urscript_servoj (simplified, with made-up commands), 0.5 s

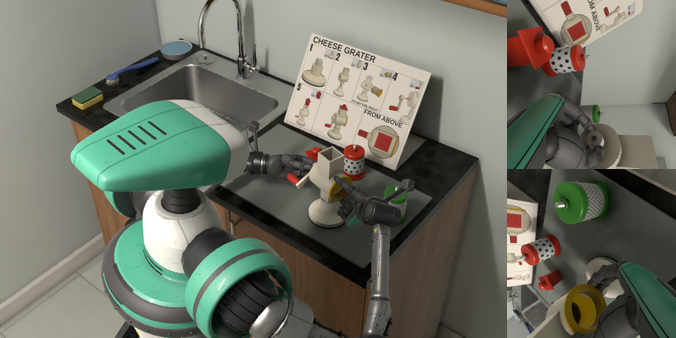R joints 44 31 -42 105 -102 62 -54, 489 55 137, 0 100 0, 34 1 -94, 67, tips 15 7 124, 24 88 125, 6 88 125, -10 43 56, -22 42 51. L joints 1 16 12 109 96 -57 54, 488 173 135, 14 -94 32, -91 1 42, 8, tips 15 -31 124, 15 -64 125, 7 -45 63, -10 -42 56, -22 -41 51. Torso joints 299. Base. Camera -317 -853 1201, 40 66 -63, 84 -54 -4
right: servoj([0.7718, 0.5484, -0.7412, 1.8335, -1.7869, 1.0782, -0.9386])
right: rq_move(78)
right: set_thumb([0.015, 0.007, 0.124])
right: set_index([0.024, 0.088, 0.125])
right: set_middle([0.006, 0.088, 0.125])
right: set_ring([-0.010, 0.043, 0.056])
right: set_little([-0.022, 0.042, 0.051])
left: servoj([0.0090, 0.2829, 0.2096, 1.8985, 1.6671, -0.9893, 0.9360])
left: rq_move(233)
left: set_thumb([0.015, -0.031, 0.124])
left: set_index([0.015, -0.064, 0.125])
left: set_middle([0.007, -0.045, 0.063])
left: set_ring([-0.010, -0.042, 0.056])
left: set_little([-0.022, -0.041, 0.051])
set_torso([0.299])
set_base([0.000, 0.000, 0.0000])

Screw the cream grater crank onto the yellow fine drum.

right: servoj([0.7729, 0.5471, -0.7426, 1.8334, -1.7889, 1.0784, -0.9364])
right: rq_move(116)
right: set_thumb([0.017, 0.031, 0.122])
right: set_index([0.023, 0.076, 0.125])
right: set_middle([0.006, 0.078, 0.124])
right: set_ring([-0.010, 0.042, 0.056])
right: set_little([-0.021, 0.041, 0.052])
left: servoj([0.0092, 0.2826, 0.2077, 1.8992, 1.6662, -0.9895, 0.9374])
left: rq_move(213)
left: set_thumb([0.015, -0.026, 0.124])
left: set_index([0.015, -0.069, 0.125])
left: set_middle([0.007, -0.045, 0.064])
left: set_ring([-0.010, -0.042, 0.057])
left: set_little([-0.021, -0.041, 0.052])
set_base([0.000, 0.000, -0.0002])
